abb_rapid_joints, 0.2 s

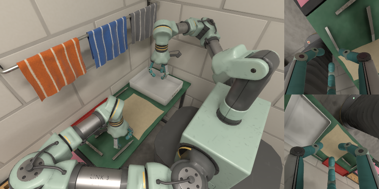R joints 114 45 -87 118 -109 123 111, 397 -199 1106, 1 0 -100, -21 98 -1, 43, tips 0 -33 146, 24 14 146, -24 14 146. L joints 101 42 -99 133 -116 101 57, 362 161 958, 0 0 -100, 100 -3 0, 42, tips 0 29 146, 25 -14 146, -25 -14 147. Torso joints 348. Base. Camera 49 362 1625, 45 -53 -72, -78 -62 -3
T_ROB_R: MoveAbsJ [113.9,45.2,-86.8,118.3,-109.3,123.3,110.5], vmax, fine, tool0;
T_ROB_R: g_MoveTo 43.2;
T_ROB_R: Set_thumb [0.0,-33.3,146.5];
T_ROB_R: Set_index [24.0,13.9,146.4];
T_ROB_R: Set_middle [-24.0,13.9,146.4];
T_ROB_L: MoveAbsJ [101.1,41.8,-98.6,132.6,-115.8,100.6,56.8], vmax, fine, tool0;
T_ROB_L: g_MoveTo 41.8;
T_ROB_L: Set_thumb [0.0,29.0,146.2];
T_ROB_L: Set_index [25.0,-14.4,146.3];
T_ROB_L: Set_middle [-24.9,-14.5,146.6];
Set_torso [348.1];
Set_base [0.0,0.0,0.0];

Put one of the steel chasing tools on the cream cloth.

T_ROB_R: MoveAbsJ [110.2,44.4,-88.3,117.5,-112.4,119.4,109.2], vmax, fine, tool0;
T_ROB_R: g_MoveTo 35.7;
T_ROB_R: Set_thumb [0.0,-27.3,145.5];
T_ROB_R: Set_index [18.0,9.9,144.4];
T_ROB_R: Set_middle [-18.0,9.9,144.4];
T_ROB_L: MoveAbsJ [99.6,41.5,-99.4,132.5,-117.4,99.8,57.2], vmax, fine, tool0;
T_ROB_L: g_MoveTo 41.7;
T_ROB_L: Set_thumb [0.0,29.3,146.3];
T_ROB_L: Set_index [25.6,-14.3,145.8];
T_ROB_L: Set_middle [-24.6,-14.6,146.1];
